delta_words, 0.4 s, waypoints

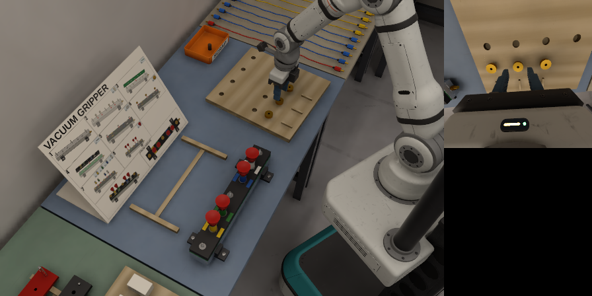R 190 1104 1023, 0 100 0, 55 0 84, 40. Base. Camera 1177, 0 81 59, 100 0 0

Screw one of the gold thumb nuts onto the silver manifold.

R right 1 down 39 near 1 B500500500
